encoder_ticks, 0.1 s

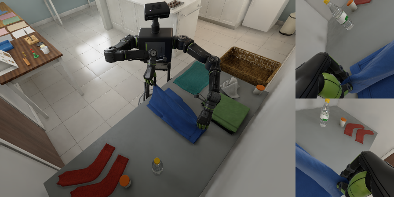R joints 104 15 -90 119 -114 100 -51, 420 22 1021, 11 22 -97, 92 -40 1, 0, tips 17 33 123, 21 47 125, 4 44 124, -12 47 121, -27 49 110. L joints 84 46 -90 55 103 -44 -29, 675 356 900, 12 5 -99, -87 49 -9, 1, tips 16 -32 124, 22 -49 125, 4 -48 126, -12 -47 122, -27 -49 110. Torso joints 383. Base. Camera 1193 127 1822, -62 -13 -78, -13 99 -6
3236,2222,1024,3398,751,3180,1469,0,17,33,123,21,47,125,4,44,124,-12,47,121,-27,49,110,3009,2572,1021,2671,3216,1553,1720,1,16,-32,124,22,-49,125,4,-48,126,-12,-47,122,-27,-49,110,383,0,0,2048

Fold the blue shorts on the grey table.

3240,2240,1025,3383,752,3172,1444,0,20,68,105,18,25,113,6,35,118,-12,48,121,-27,49,110,3019,2522,1033,2601,3227,1522,1692,0,21,-72,103,18,-26,113,5,-35,119,-12,-47,122,-27,-49,110,383,0,0,2048
